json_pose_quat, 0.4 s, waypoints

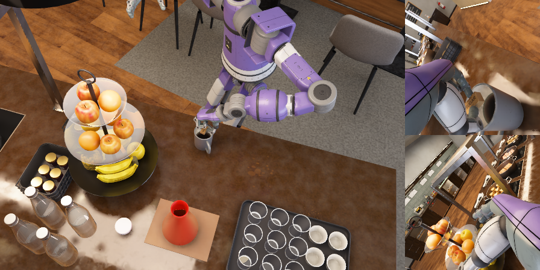R 405 -6 1420, 43 87 -25, 86 -47 -18, 96, tips 15 -12 123, 21 106 124, 4 106 125, -13 107 122. L 323 290 1006, 26 15 -95, -54 84 -1, 9, tips 18 -29 107, 19 -62 109, 6 -45 63, -10 -44 55. Camera 754 954 2225, -29 -45 -85, -88 48 4
{"right": {"position": [0.405, -0.006, 1.420], "rotation": [0.369, -0.708, -0.356, -0.486], "gripper": 0.096, "thumb": [0.015, -0.012, 0.123], "index": [0.021, 0.106, 0.124], "middle": [0.004, 0.106, 0.125], "ring": [-0.013, 0.107, 0.122]}, "left": {"position": [0.323, 0.290, 1.006], "rotation": [0.150, -0.277, 0.948, 0.036], "gripper": 0.009, "thumb": [0.018, -0.029, 0.107], "index": [0.019, -0.062, 0.109], "middle": [0.006, -0.045, 0.063], "ring": [-0.010, -0.044, 0.055]}}

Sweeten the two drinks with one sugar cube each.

{"left": {"position": [0.314, 0.301, 1.049], "gripper": 0.023, "thumb": [0.016, -0.019, 0.108], "index": [0.017, -0.075, 0.108], "middle": [0.006, -0.044, 0.069], "ring": [-0.010, -0.042, 0.060]}}
